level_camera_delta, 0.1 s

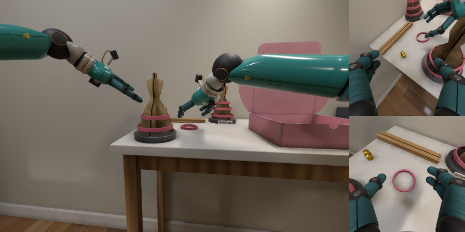R 71 66 553, -26 57 78, 92 -11 39, 84, tips 0 -52 146, 12 49 147, -12 48 147. L -148 -6 517, 66 54 52, 48 23 -85, 112, tips 0 65 146, 12 -63 147, -12 -64 147. Base. Head 8 8. Camera 131, 0 14 99, 100 0 0

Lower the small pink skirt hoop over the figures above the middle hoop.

R494518510500502500501t500500500i500501500m500502500 L513523538504506503500t500500500i500500500m500499500 B500500500 E500500
